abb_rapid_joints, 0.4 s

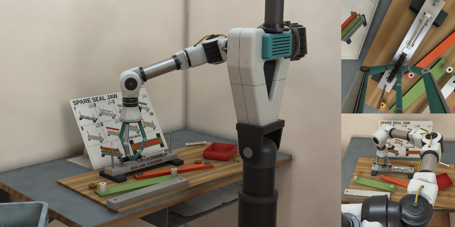R joints 83 23 -104 72 -91 72 58, 581 -52 76, 0 0 -100, -99 15 0, 9, tips 0 -18 199, 6 6 198, -3 6 199. Torso joints 466. Base. Camera -739 1330 674, 62 -76 -22, -77 -63 0
MoveAbsJ [83.1,23.4,-104.5,71.7,-91.3,71.6,58.0], vmax, fine, tool0;
g_MoveTo 9.2;
Set_thumb [0.0,-18.3,199.2];
Set_index [6.0,5.7,197.8];
Set_middle [-3.2,5.6,199.3];
Set_torso [465.8];
Set_base [0.0,0.0,0.0];

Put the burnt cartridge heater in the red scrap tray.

MoveAbsJ [89.1,26.1,-102.0,76.8,-88.4,77.6,58.4], vmax, fine, tool0;
g_MoveTo 0.0;
Set_thumb [0.0,-6.5,195.8];
Set_index [-2.6,-1.1,194.2];
Set_middle [8.2,-5.0,193.7];
